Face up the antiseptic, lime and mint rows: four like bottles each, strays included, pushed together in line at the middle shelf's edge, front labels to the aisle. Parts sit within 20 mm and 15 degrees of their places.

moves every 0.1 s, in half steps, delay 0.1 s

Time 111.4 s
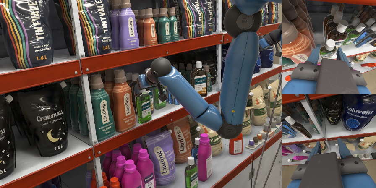C516 R644562606445560557572500570057e680593528 L495575523469553579593500536056e570599463

L489498528
L493500518
L498498508
L500498502
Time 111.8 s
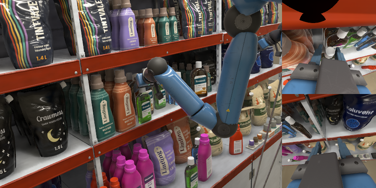C516 R643562606445560557572500570057e680593528 L493575529469553579593500536037e567598465

hold
L500500500502500500490
L500500500502500500490
L500498500500500500500
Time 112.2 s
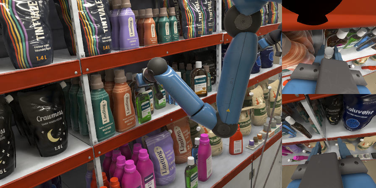C516 R644562606445560557572500570057e680593528 L493575529469553579593500537030e567598465

L500494500
L500488500
L500484498
L502484498
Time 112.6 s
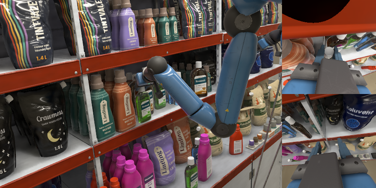C516 R643562606445560557572500570057e680593528 L493574529469553579593500537030e566598465

L502488498
hold
hold
hold
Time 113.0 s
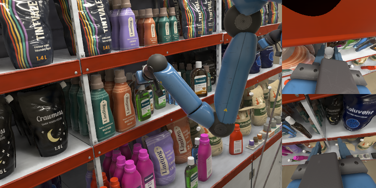C516 R643562606445560557572500570057e680593528 L493572529469553579593500537030e564598465

L516494506500502500500
L533490517500506500500
L551490536502508500500
L566492552502510500500
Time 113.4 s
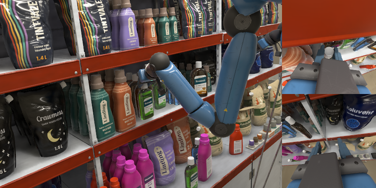C516 R643562606445560557572500570057e680593528 L497571532471553580594500534030e565598466

L574496564500508500500
L574500570500504500500
L570502574502498500500
L562500574502494500500
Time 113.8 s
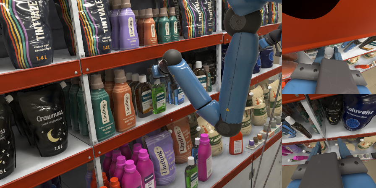C516 R644562606445560557572500570057e680593528 L513571547474553581595500530030e571599467

L540500571500494500500
L518502569500494500500
L504506552
L497510530500498500500
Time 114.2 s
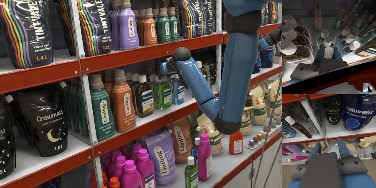C516 R644562606445560557572500570057e680593528 L521572562470553579594500535030e572599470

L496514512
L498516502502498500526
hold
L502502498500500500500
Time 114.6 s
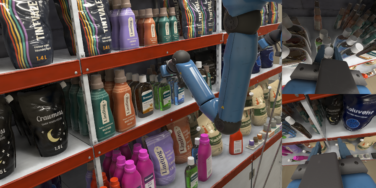C516 R643562606445560557572500570057e680593528 L520575565469552579593500536030e572599471

hold
hold
hold
hold
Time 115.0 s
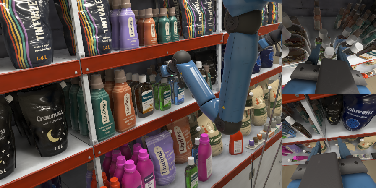C516 R644562606445560557572500570057e680593528 L521576565469553579593500536056e573599470

hold
L500498498
hold
hold
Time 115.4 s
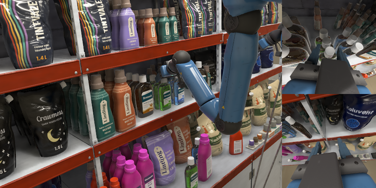C516 R644562606445560557572500570057e680593528 L521575565469553579593500536056e573599470

L500498500
hold
hold
L500500498
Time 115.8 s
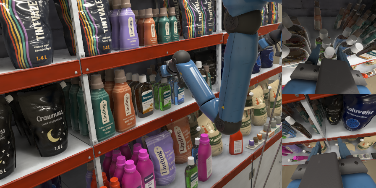C516 R643562606445560557572500570057e680593528 L520575565469553579593500536056e573599471

hold
L502498492
L509498478
L513498466
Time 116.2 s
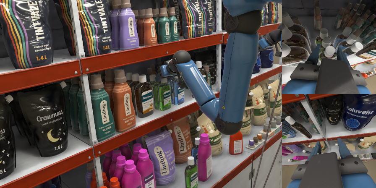C516 R643562606445560557572500570057e680593528 L521575563469553579593500536056e573599470

L517496457
L525504463502498500503
L532514485504494500500
L548520509504488502500
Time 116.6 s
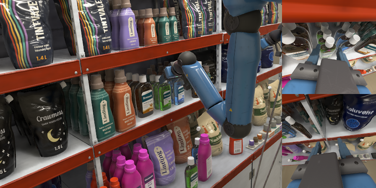C516 R643562606445560557572500570057e680593528 L526576556468552579593500537056e578599463

L567520526506482502500
L581510539506482504500
L585498549506482504500
L582488553506484502500
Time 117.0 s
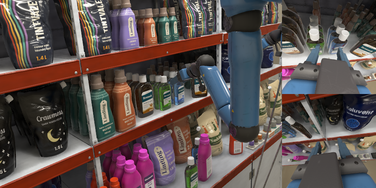C516 R644562606445560557572500570057e680593528 L541579562457548576587501549059e581599455

L580482555504484502500
L580478557502484502500
L580476559502486502500
L578474558504486502500
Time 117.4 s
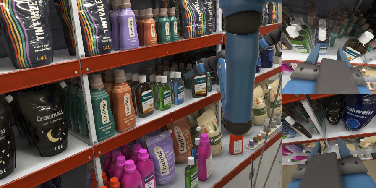C516 R643562606445560557572500570057e680593528 L559575574446545572580500560059e581599469

L578476556504486502500
L578478554502488502500
L574480552502488502500
L561484542502488500500
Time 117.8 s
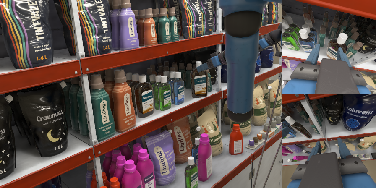C516 R644562606445560557572500570057e680593528 L577570587438542566573500568059e589595487

L543490527502492500500
L524496515
L510498506500500500500
hold
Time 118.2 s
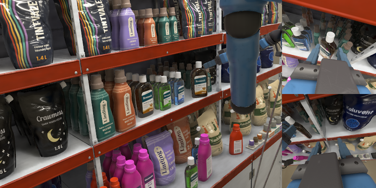C516 R644562606445560557572500570057e680593528 L585568593434541563569500572059e596591496

L500498500500500500500
L500500500
hold
hold
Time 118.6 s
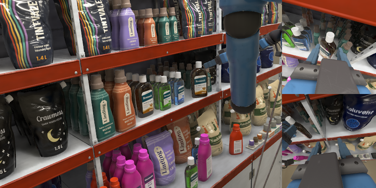C516 R643562606445560557572500570057e680593528 L585568593434541563569500572059e597590497

hold
L490500506
L480500515
L469502525
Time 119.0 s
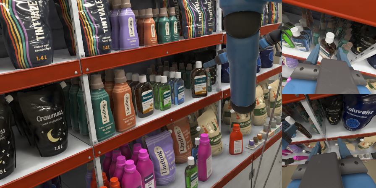C516 R644562606445560557572500570057e680593528 L584568594434541563569500572059e596590497

L461504533
L463502533
L469500529500500500463
L477498519
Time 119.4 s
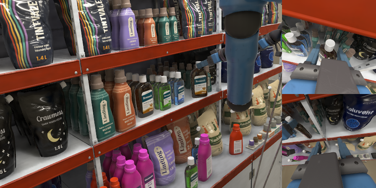C516 R643562606445560557572500570057e680593528 L576569601434541563569500572059e594589500

L486498514
L494498506
hold
hold
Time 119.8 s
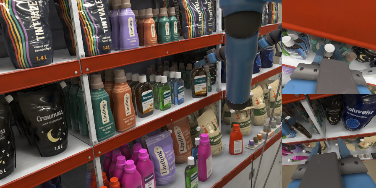C516 R644562606445560557572500570057e680593528 L574569604434541563569500572033e593588503

L500498498502500500490
L500498498502500500490
L500498500500500500490
L500494500
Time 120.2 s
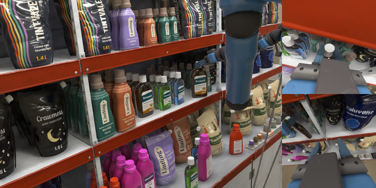C516 R644562606445560557572500570057e680593528 L574569603434541563569500572032e592588502

L500488500
L500482498
L500482498
L500488498
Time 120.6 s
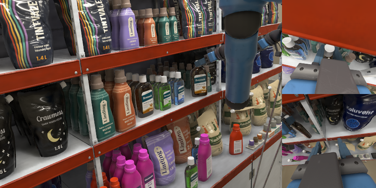C516 R643562606445560557572500570057e680593528 L573567604434541563569500572032e593588503

L502490496
hold
hold
L498490486502492502500
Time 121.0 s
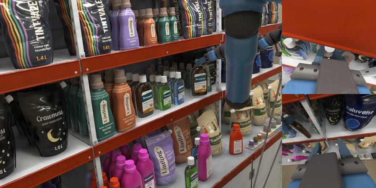C516 R643562606445560557572500570057e680593528 L574566603434541563569500572032e593587504

L495484472502484502500
L485480460502476500500
L476478449502468500500
L470480443500464502500
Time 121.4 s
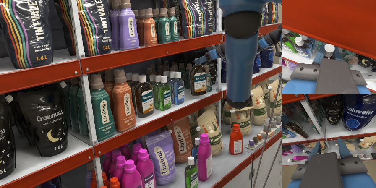C516 R643562606445560557572500570057e680593528 L571563597426540553558500581032e594587504

L468484437500464502500
L458488427502466500500
L448492418502470500500
L437494416500478502500
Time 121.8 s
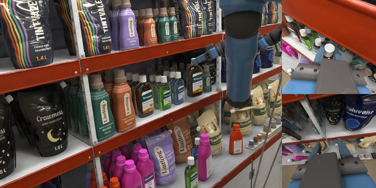C516 R644562606445560557572500570057e680593528 L562560582415540533535499594032e594587505

L427494418500484502500
L420496424500490502500
L418498427500494500500
L418498429
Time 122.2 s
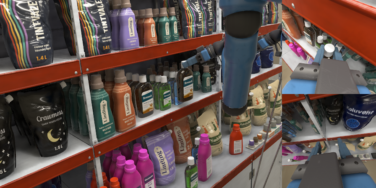C516 R643562606445560557572500570057e680593528 L546560565412540524526500597032e588592497

L420498430500498502500
L422500430
L420500430
L418502433
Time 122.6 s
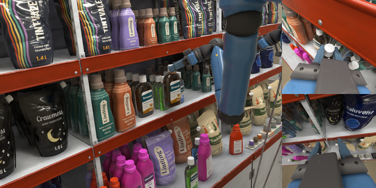C516 R643562606445560557572500570057e680593528 L527561550411540523525499597032e580596485

L418506437500498502500
L424512450500496502500
L431518464500494502500
L451516480
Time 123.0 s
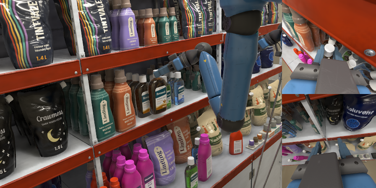C516 R643562606445560557572500570057e680593528 L509563538411540521523500597032e576598474

L470514495500498500500
L488516502
L498518500500500500526
L502512498
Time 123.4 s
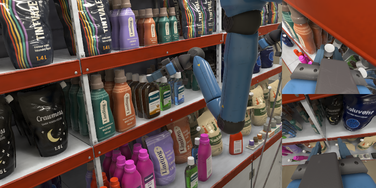C516 R643562606445560557572500570057e680593528 L503568536411541519521500598032e576599471

hold
hold
hold
L500500502
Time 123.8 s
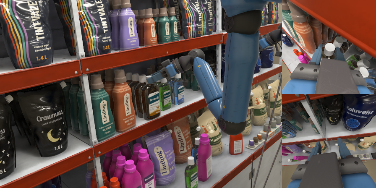C516 R644562606445560557572500570057e680593528 L503568536411540520521499598051e576599470

hold
hold
hold
hold
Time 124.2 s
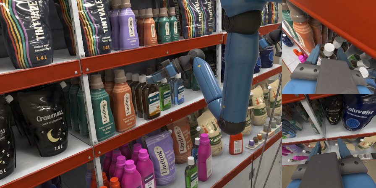C516 R644562606445560557572500570057e680593528 L503569536411540520521500598058e576599470

L514498496
L530498493500500500497
L544498489
L550502488
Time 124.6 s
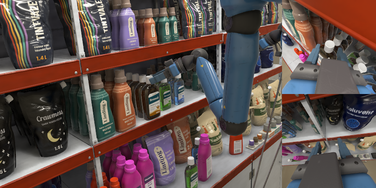C516 R643562606445560557572500570057e680593528 L507568535411540520521500598058e577599469

L544522485498502498500
L537546483498504496500
L535568477498506494500
L539582473498508492500
